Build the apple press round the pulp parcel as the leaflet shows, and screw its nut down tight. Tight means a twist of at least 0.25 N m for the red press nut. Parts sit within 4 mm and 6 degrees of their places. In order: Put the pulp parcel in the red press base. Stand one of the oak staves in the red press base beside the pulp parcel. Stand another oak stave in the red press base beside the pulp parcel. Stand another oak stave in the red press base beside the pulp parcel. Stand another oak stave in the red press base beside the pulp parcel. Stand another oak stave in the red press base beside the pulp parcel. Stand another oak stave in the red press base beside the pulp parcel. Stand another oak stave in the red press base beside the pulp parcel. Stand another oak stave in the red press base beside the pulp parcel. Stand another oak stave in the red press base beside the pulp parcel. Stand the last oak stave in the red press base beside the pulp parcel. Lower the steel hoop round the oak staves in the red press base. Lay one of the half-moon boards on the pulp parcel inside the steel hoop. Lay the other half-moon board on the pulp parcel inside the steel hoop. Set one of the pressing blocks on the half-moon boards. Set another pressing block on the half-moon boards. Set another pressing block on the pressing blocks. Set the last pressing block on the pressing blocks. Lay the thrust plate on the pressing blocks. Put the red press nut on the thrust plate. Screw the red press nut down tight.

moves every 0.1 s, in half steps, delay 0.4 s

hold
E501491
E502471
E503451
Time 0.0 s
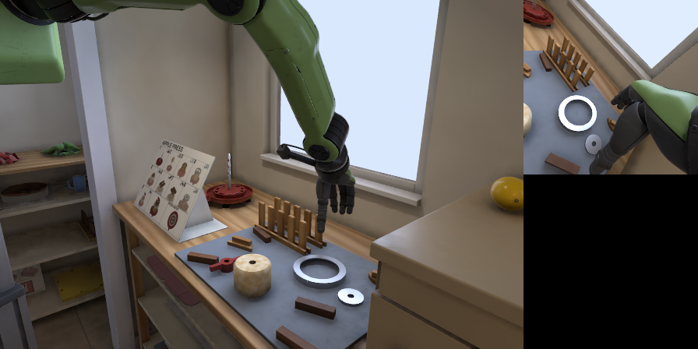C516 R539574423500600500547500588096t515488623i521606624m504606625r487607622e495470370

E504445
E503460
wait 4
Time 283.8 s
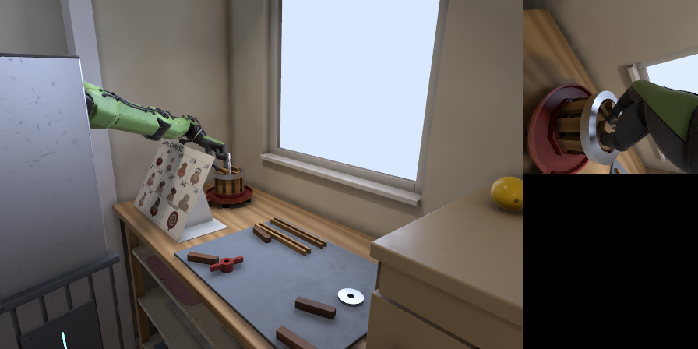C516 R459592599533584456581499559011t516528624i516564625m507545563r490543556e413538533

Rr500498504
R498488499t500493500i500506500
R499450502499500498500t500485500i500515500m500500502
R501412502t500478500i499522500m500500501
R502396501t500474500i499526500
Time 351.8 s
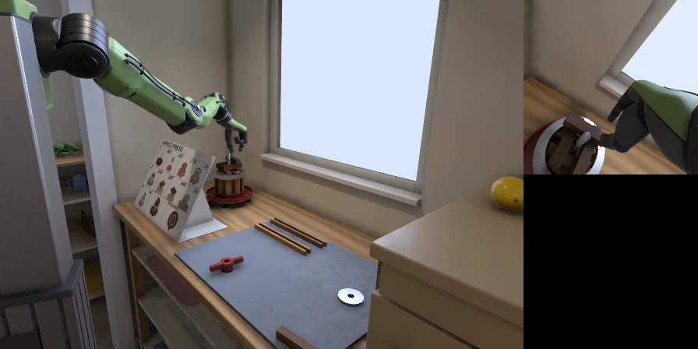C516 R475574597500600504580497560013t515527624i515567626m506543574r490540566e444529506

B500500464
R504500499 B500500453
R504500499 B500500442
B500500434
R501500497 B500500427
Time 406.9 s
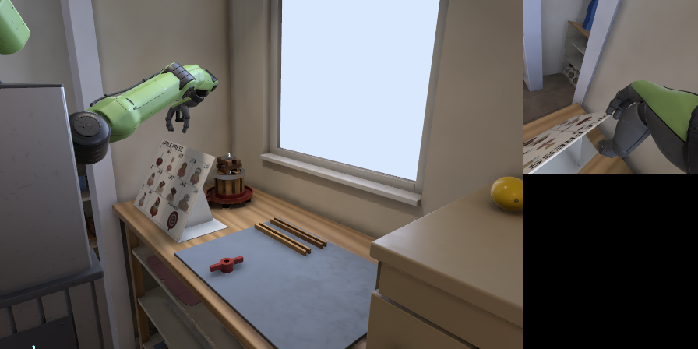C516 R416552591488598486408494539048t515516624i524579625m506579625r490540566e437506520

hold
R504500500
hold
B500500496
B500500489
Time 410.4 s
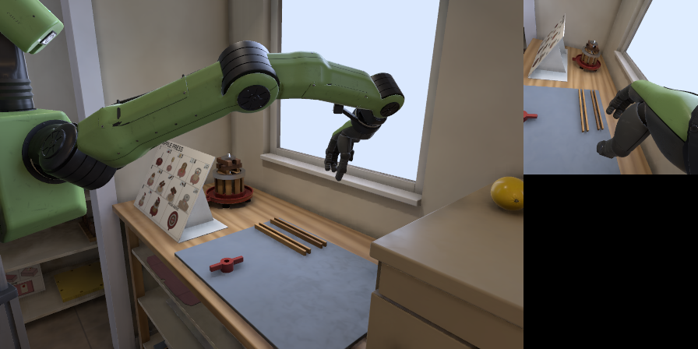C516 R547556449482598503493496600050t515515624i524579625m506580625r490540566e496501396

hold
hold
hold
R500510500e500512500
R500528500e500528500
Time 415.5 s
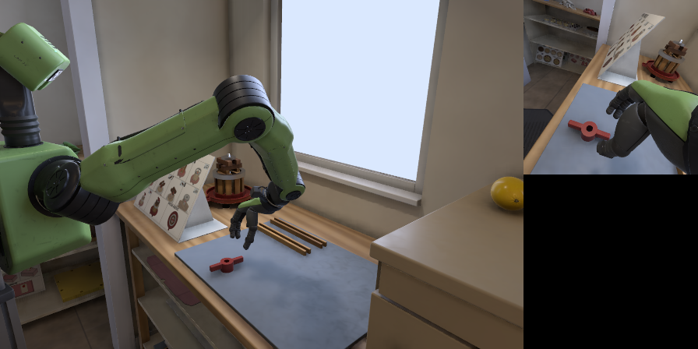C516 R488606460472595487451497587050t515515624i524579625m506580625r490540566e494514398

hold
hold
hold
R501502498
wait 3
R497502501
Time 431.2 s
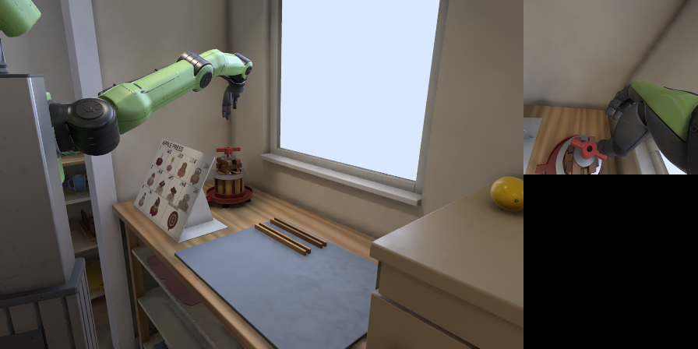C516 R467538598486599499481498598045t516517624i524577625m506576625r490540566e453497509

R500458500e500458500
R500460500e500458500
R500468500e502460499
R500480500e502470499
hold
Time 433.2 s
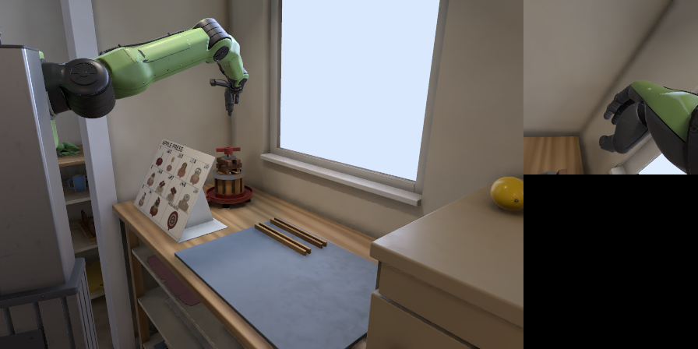C516 R469536605492591540492459591026t515525624i524566626m506566625r490540566e468479496

R493482475531522499500t500504500i500494500m500495500
R497484484525520501500t500505500i500494500m500495500
R502490493518518503500t500505500i500495500m500495500
R498494501513516502500t500505500m500495500
R488496503512516505500t500505500i500498499m500496500
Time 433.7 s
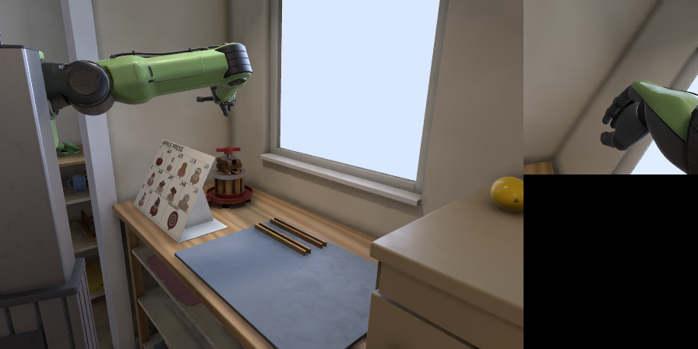C516 R466534600504575566506434575012t515530624i524557626m506558625r490540566e482494482

R481504514507522510500t500505500
R477510528503526516500t500505500
R476522538494528521500t500505500
R485526536486526523500t500506498i499497499m500497498r500500499
R500532523481526522500t501515494i498492497m499492496r500500497
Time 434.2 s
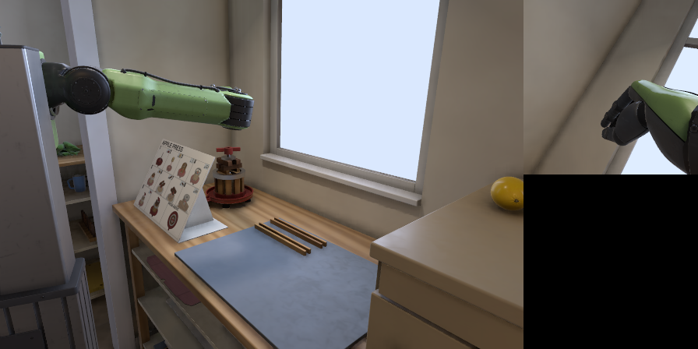C516 R465532599513565575519424562000t515538624i524550625m506551626r490540566e484522478

R517536510479526521500t502519491i497490496m499491494
R528540502476526519500t501509496i498495498m500495497r500500497
R534544501475526515500t500501500i499499500m500499500r500500497
R537546500473524514500
R538546495471522515500t500502499m499500500r500501497
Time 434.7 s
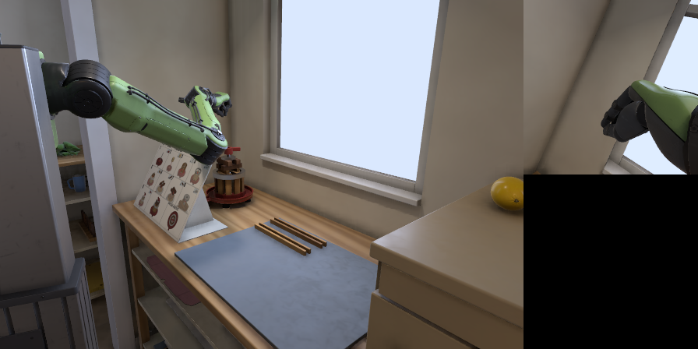C516 R462540606517575564547437562000t515543624i524550625m506549625r490540564e463549493

R536546496470520513500i500498499m500499499
R532548497468516513500r500501499
R520550503464508513500r500500501
R505550509464500513500
R486546515466492512500
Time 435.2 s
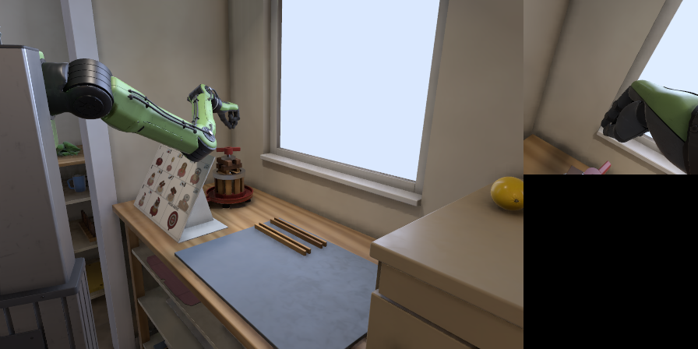C516 R471552605516590540568461562000t515541624i523550626m505550625r490541560e454549501

R472540517470486511500
R477524513481488508500
R489510505492494502500
hold
R501498498500500500500
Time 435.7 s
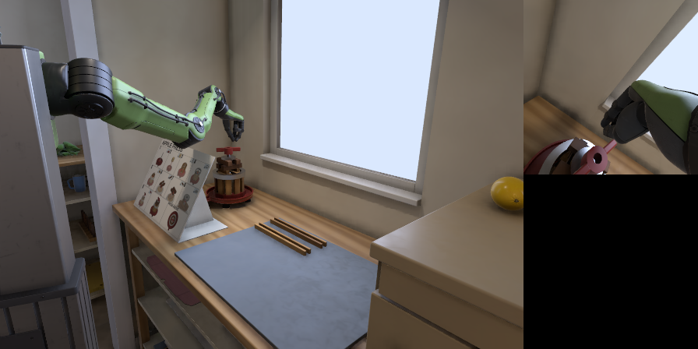C516 R472565606506599510572489569000t515541624i524550625m506550625r490541560e444541512

R502498499
hold
R500502500
R500514500
R502528499
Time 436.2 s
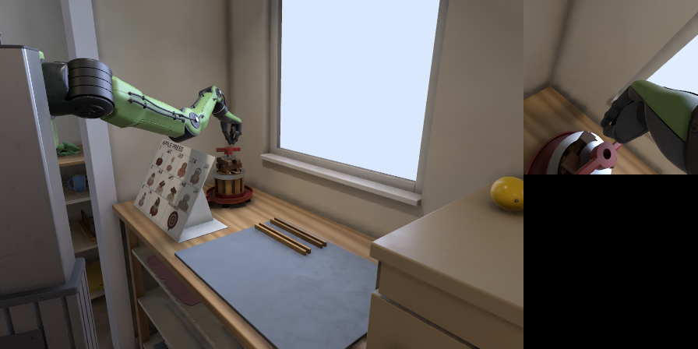C516 R470568607503600504569495572000t515541624i524550625m506550625r490541560e440537516

R500532500
R501524498500502500500
R518514482500510500500
R537508464500522500500
R536504444500530500500t500504499i499497499m500498499
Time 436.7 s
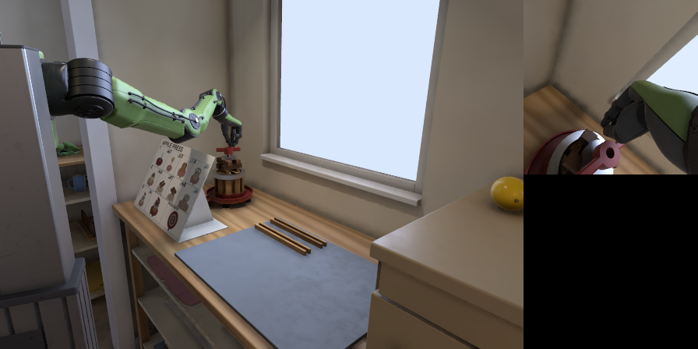C516 R470571607503600504569495572000t515541624i524550625m506550625r490541560e440538515

R517506430498532499500t500508497i498493497m500495497
R488504431498528499500t500510496i497492497m500493497r500501498
R464502440499522498500t501511496r500501497
R444502458500508500500m499494497
R434502480498494501500r500501498
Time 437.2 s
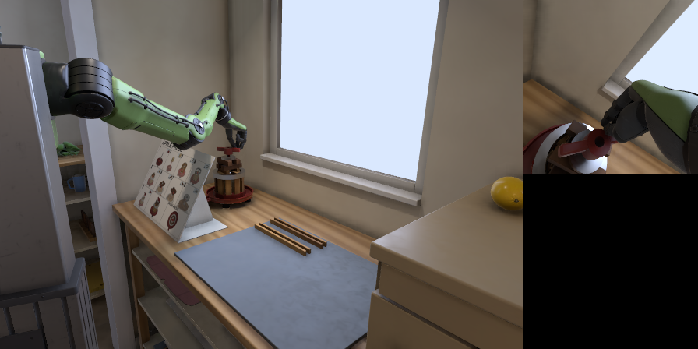C516 R476574599504600503580495560000t516544623i524551626m506550625r490541560e444542511

R432500509499480502500r500501498
R439500534501472502500
R456500557501470502500
R478502567500470500500
R508502571500476500500
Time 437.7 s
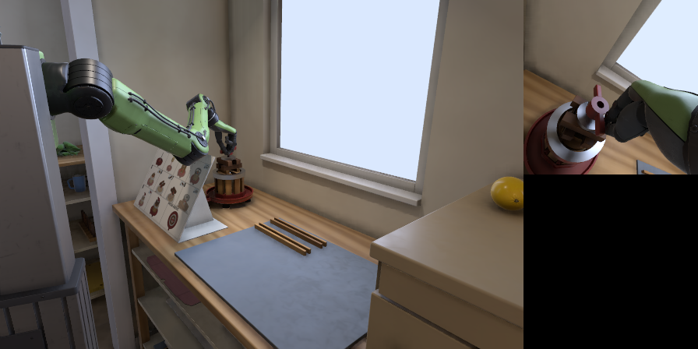C516 R465575588505600503584495553000t515544623i523551626m506549625r490543557e448552503

R538506566500484500500
R557504546
R567502522502502499500
R569498493502512499500t500504499i500496499m500499500r500501498
R561498468500522500500t500501499i500498499m500501500r500500501
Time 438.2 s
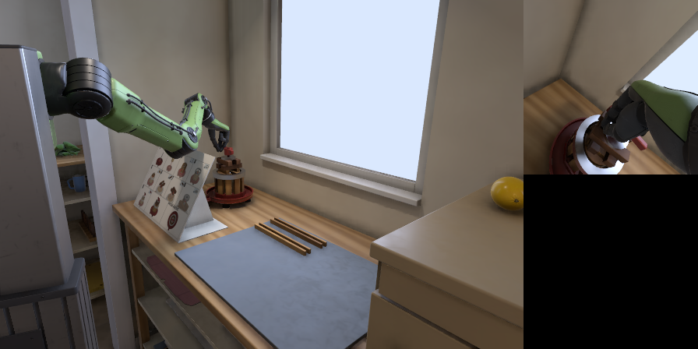C516 R459574602503600504569495572000t516543623i523550625m506547624r490543556e439549510

R543500448499528498500t500500499i500498499r500499502
R524504433499532498500t499504498i499495498m499498498r500498504
R494504429498530499500t500510497i498492497m500494497r500499502
R468502434498524501500t500511496i497492497m500494497r500500499
R445500454500510500500
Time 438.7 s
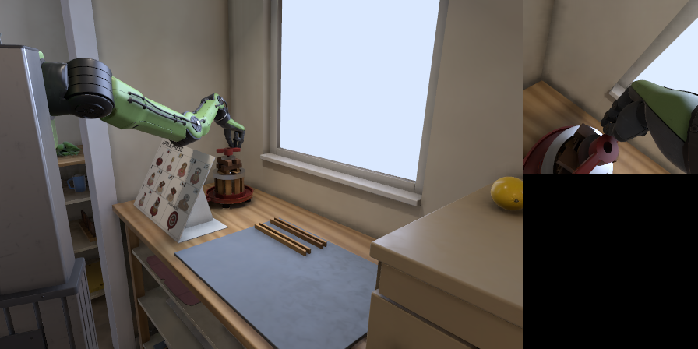C516 R474575603503600503575495566000t516544623i524551626m506550625r490544556e442540513

R434502475500496500500r500501498
R430502504501482502500i498492497
R436502529499474502500t500507497i498493497m499496498r500501499
R452500551501470502500t501508497m499495498
R473500566500470500500t501510496i498493497
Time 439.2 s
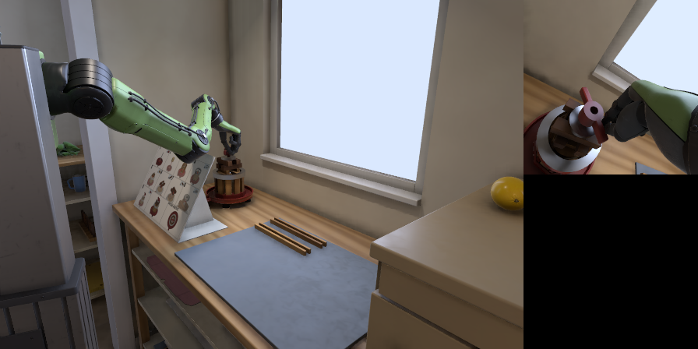C516 R469575589505600503586494551000t516545623i524551626m506549624r490542557e448550504

R504502570500476500500
R532506568500482500500
R552506551
R564502527502500499500m500497498
R568498497502510499500t500508497i498494498m500498498
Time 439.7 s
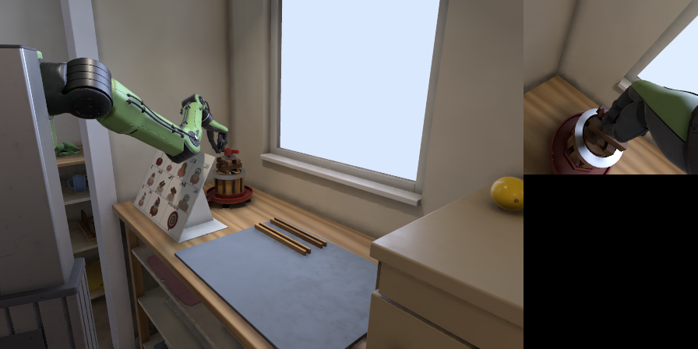C516 R457575598504600504572495569000t516544623i524550625m505546623r490544555e441552507

R565498473500520500500t499500500i500498500m500502501
R549500453499528498500r500499502
R530502437499532498500t499501500m500499500r500498503
R498502430499530498500t500506497i498494497m500496497
R472500433499526498500t500511496i497492497m500494497r500500501
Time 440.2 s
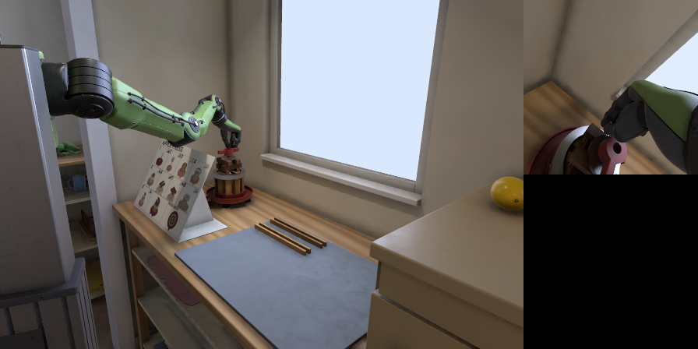C516 R471576606503600504571495570000t516544623i524551626m506548624r490544555e440541514

R450502450r500501499
R437502470498500501500r500501498
R431502499499484502500
R434502523499474502500t500509496
R449500546501470502500
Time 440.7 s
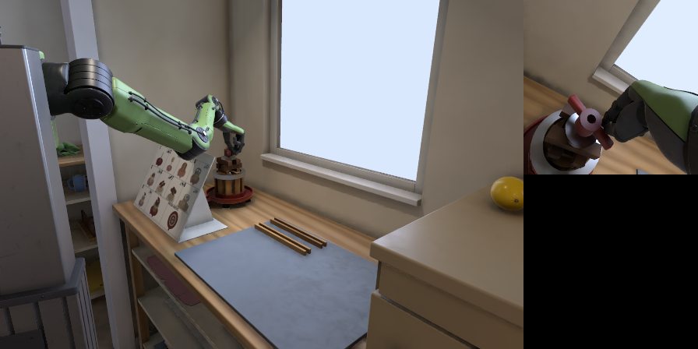C516 R473576590505600503586494550000t516545623i524551626m506548624r490542558e448549505

R468500563501470502500
R495500570500474500500
R524504568500480500500i498493497
R549506554
R564504534
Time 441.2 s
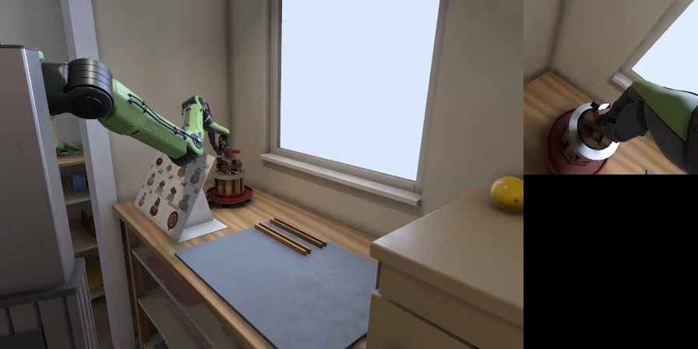C516 R458576594504600503576495564000t516544623i524551626m506546624r490543556e443553505

R568500503502508499500t500503499i498496498m500500499r500501498
R567498479502518499500t500499500i499498499m500502500r500501500
R552500456499526498500r500499502
R535500442499530498500t500501499m499500500r500498504
R516502454499522498500t500505498i498492498m499495499
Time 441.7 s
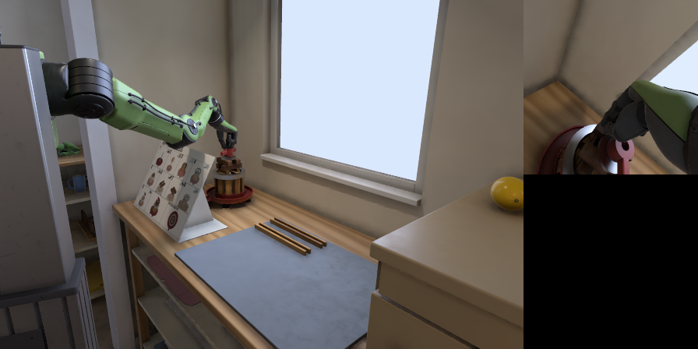C516 R467577607503600503568496573000t516544623i524551626m506547624r490543556e439542514

Rt500510496i497491496m500494497r500500501
R498500494498502501500m500495497r500501498
Ri498493497
Rt500509497i498492497r500501498
R497500497
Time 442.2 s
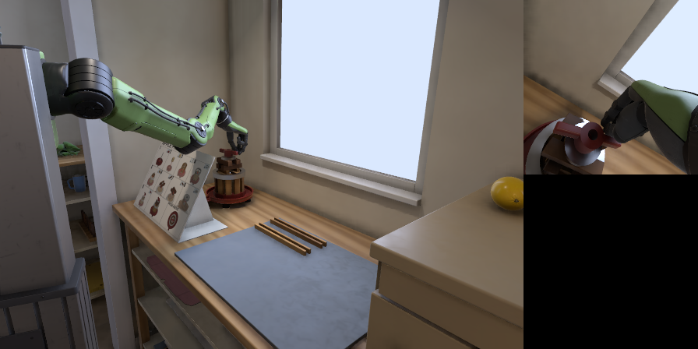C516 R477576597505600503581494558000t516544622i524551626m505548625r490542559e446545509

R487500477500510500500t500506498i498493498m500497499r500501498
R475500455500518500500t499498500i499497499m500501500
R456500450499514498500i499497499m500501500r500499501
R443500462500502500500t499498500m500501500r500498503
R435502490500490500500i499498499r500498504
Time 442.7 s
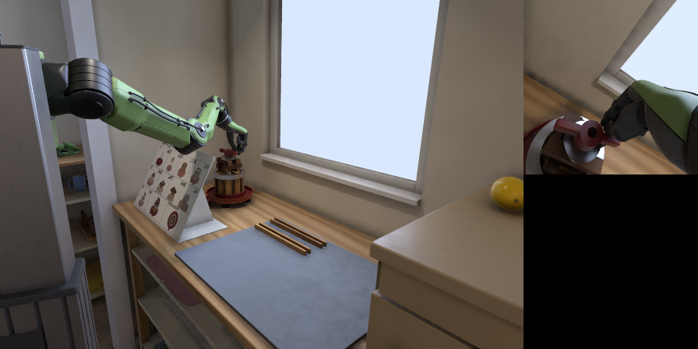C516 R476577597504600502582495557000t516546622i525552626m506548624r490543556e446545509

R434502515501478502500
R445500541501472502500t499501500i499497499r500500502
R460500557501470502500t500506498i498494498m500497499
R487500568500472500500t500510496i498493497m499496498r500501499
R514504571500478500500t500511496i497492497m500497499r500501498
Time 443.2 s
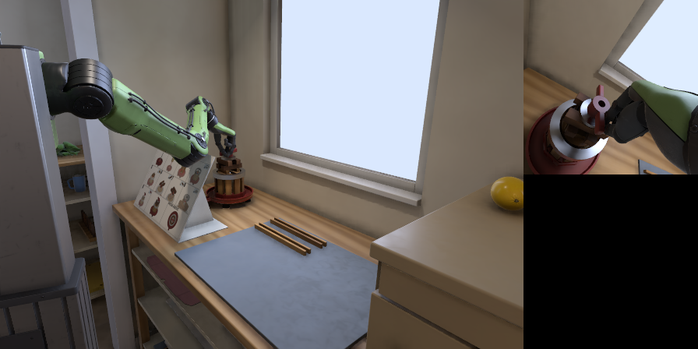C516 R464577588505600503584495554000t516544623i525552626m506549624r490541559e447553503

R541506561500486500500r500501497
R557506544
R565502516502504499500t500507498i499494498m500499499r500501498
R568498491502512499500t499499500i500498499m500503501r500501498
R561498466499522498500r500500501
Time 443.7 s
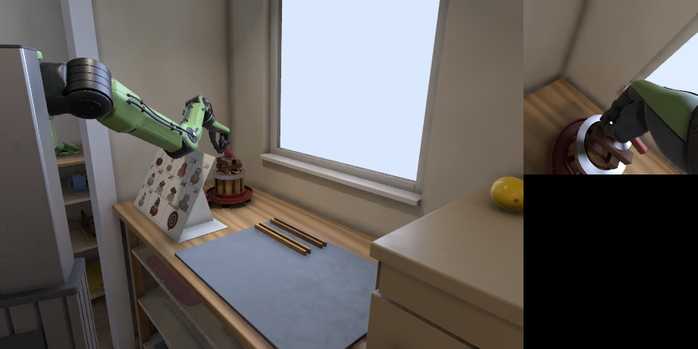C516 R459577603503600504569495572000t516545622i524551626m505546624r490542558e439549510

R546500451499528498500r500499503
R526502459499522498500t499500500r500498504
R508502479t499506498i498493498m500497498r500499502
Rt499508497i497491497m499495497r500500499
R498504494498500501500i497490496r500501498
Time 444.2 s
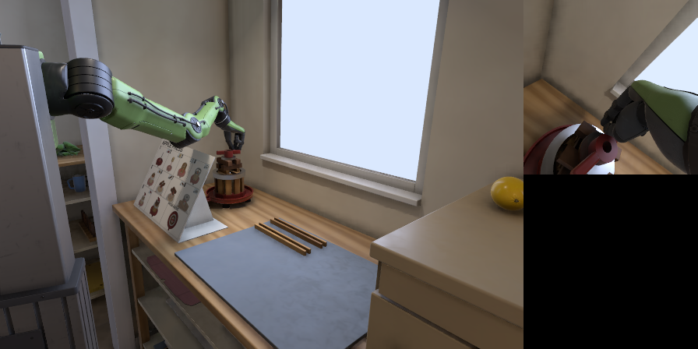C516 R474577603504600503575495566000t517545622i525552626m506549625r490543556e442541513

Ri496489496m500493497r500501498
Rr500501498
R500502487498504501500
R501502481500508500500
R499504484
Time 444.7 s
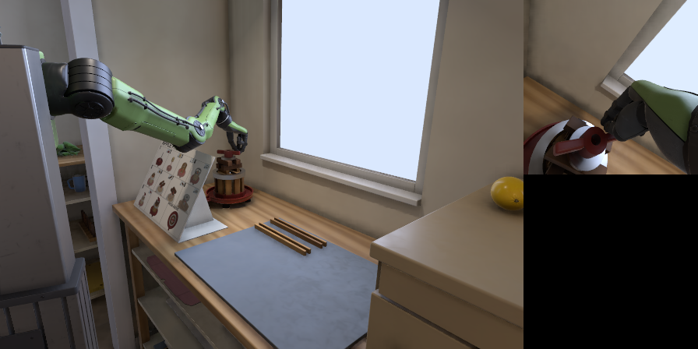C516 R476577600504600503580495560000t517548622i525553626m505549624r490543558e445544510

R499504488
R499504490
hold
R498504494
R492498515498488501500
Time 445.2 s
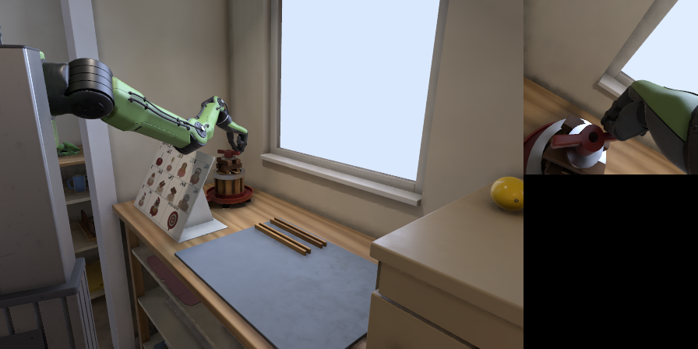C516 R477577598504600504582494557000t518548622i525554627m506547624r490543556e446545509

R486488539498476501500
R490454545500476500500m499497498
R503418530502484499500t500508497i497491496
R511398518502488499500m500498498
R515398510502490499500
R510432505501492502500
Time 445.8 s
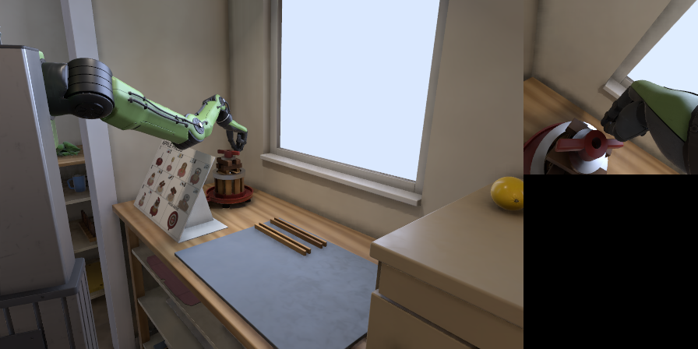C516 R476575603503600503575496565000t517546622i524552626m506546624r490543556e444542512

R503472503
Rt500505498i498492497m500499499r500500499
Rt498497501i500496499m500503502
Rr500499501
R501500498t498497500m499502501r500499503
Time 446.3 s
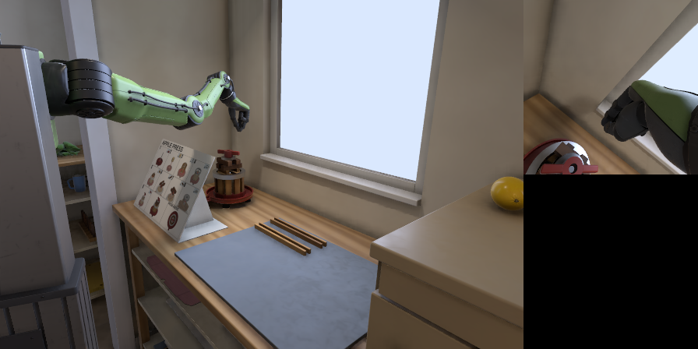C516 R478554606503600504569495572000t517547622i524553626m506546623r490543556e443528517

Ri499497499r500499504
R504500499t499497500i499497499m499502501r500499503
hold
hold
Rr500500501
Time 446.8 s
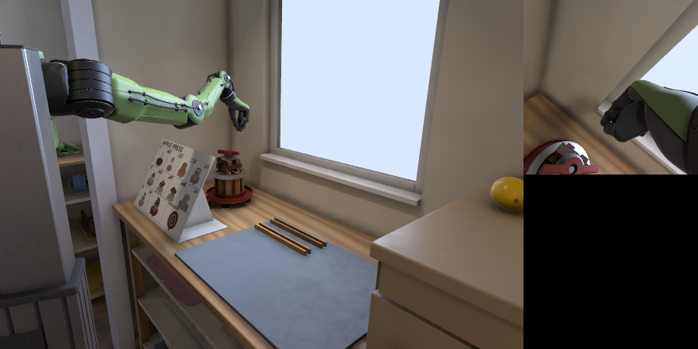C516 R478554607503600504569495572000t517545622i525552626m505547624r490542557e443528518

hold
Rt499497501i499500500m500504501
Rt499486502i502510501m500514502r500499502
Rt499474502i501521501m500525502r500499505
Rt499473501i500523500m501524500r500499505
Ri500519499m501519499
Ri498510499
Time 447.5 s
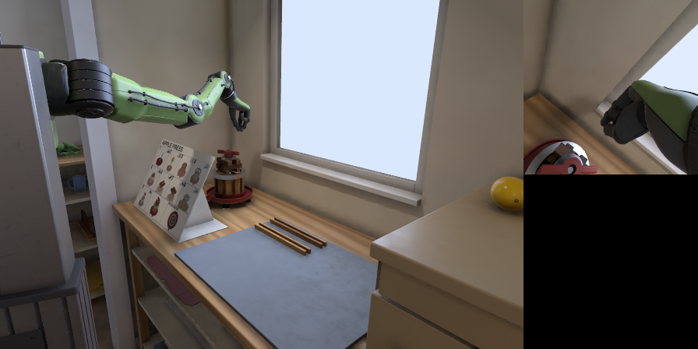C516 R478554607503600504569495572000t516544622i525552626m505549625r490542560e443527518

hold
Rt500500501m501501500
hold
Ri500500499
hold
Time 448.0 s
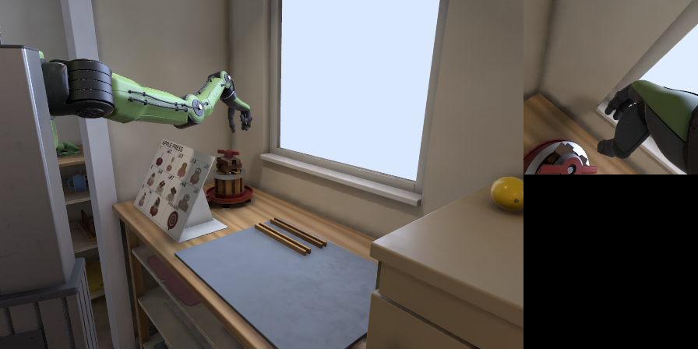C516 R478554607503600504569495572049t515515624i525578626m506579625r490540566e443527518

hold
hold
hold
R498500499
hold
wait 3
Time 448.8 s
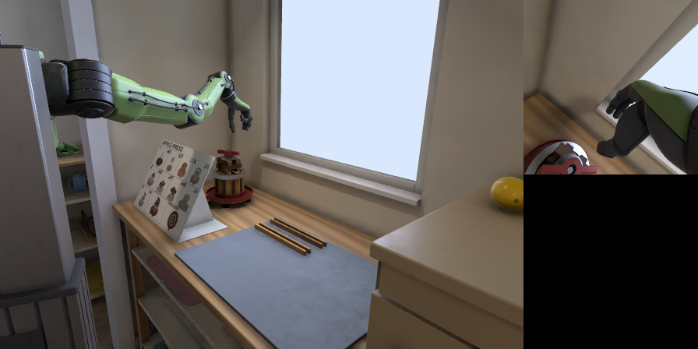C516 R478554607503600504569495572050t515514625i524579625m507580625r490540566e443527518

hold
hold
hold
hold
hold
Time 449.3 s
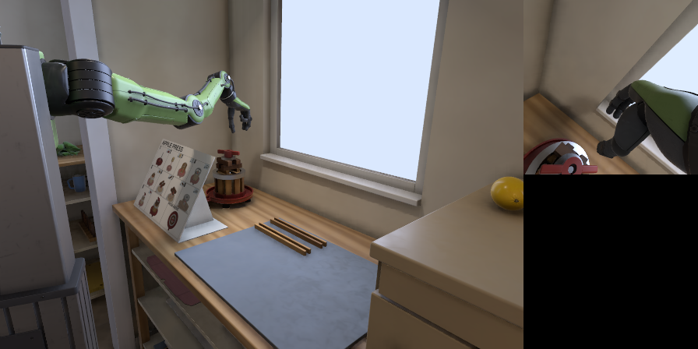C516 R478554606503600504569495572050t515514625i524579625m507580625r490540566e443528518

hold
hold
hold
hold
hold
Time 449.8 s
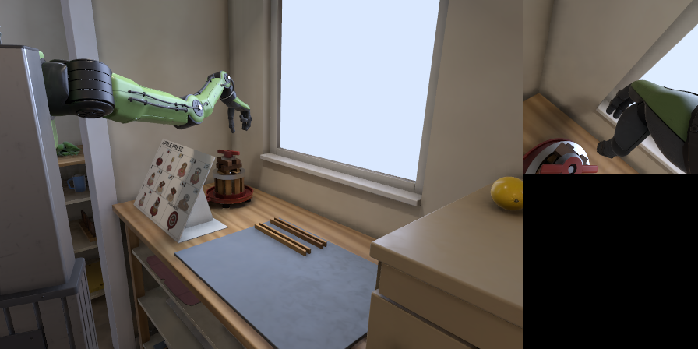C516 R478554606503600504569495572050t515514625i524579625m507580625r490540566e443528518

done
